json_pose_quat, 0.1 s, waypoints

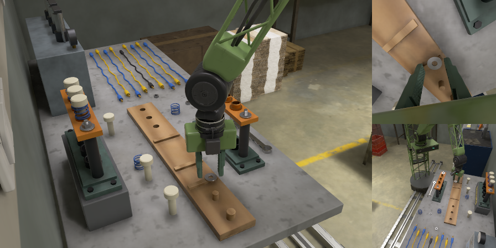R 857 50 40, 0 0 -100, -90 -43 0, 40. Base. Camera 660 679 600, 32 -79 -53, -94 -35 -4
{"arm": {"position": [0.857, 0.050, 0.040], "rotation": [0.000, -0.847, 0.532, -0.001], "gripper": 0.040}, "base": [0.000, 0.000, 0.000]}

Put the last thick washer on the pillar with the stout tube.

{"arm": {"position": [0.857, 0.050, 0.038], "rotation": [-0.001, -0.845, 0.535, -0.003]}}
